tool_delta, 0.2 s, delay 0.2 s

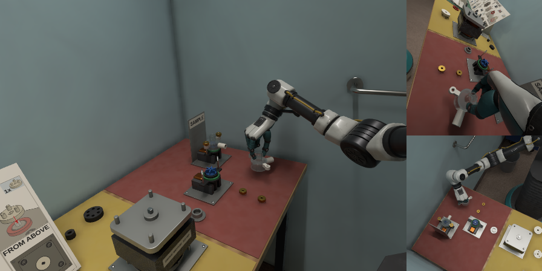R 167 429 781, 0 100 0, -92 0 -39, 14, tips 15 25 125, 15 64 126, 7 44 65, -10 42 58, -22 41 52. Base. Camera 526, -3 40 92, 100 7 0

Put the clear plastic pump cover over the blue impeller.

R496557458500501534486t500508499i501492498m500500500r500500501l501500500 B500500500
